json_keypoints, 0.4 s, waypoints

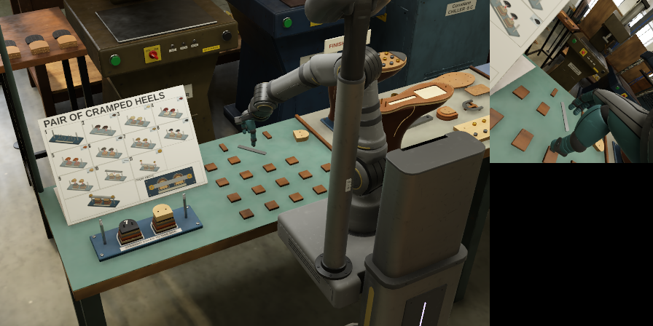R 455 130 126, 0 1 -100, 99 -14 0, 58, tips 13 4 105, 18 75 105, 3 74 105. Base. Camera -924 786 1133, 74 -34 -59, -43 -90 -2
{"arm": {"points": [455.3, 129.8, 246.1, 416.4, 135.8, 126.3, 493.4, 125.0, 126.0], "thumb": [13.0, 4.1, 104.5], "index": [18.0, 74.9, 105.4], "middle": [3.0, 74.0, 104.9]}, "base": [0.0, 0.0, 0.000]}

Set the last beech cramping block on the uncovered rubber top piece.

{"arm": {"points": [514.2, -15.7, 241.0, 475.9, -7.1, 121.1, 551.8, -23.6, 120.9], "thumb": [13.2, 4.3, 104.5], "index": [18.0, 75.1, 105.4]}, "base": [0.1, 0.2, 0.000]}
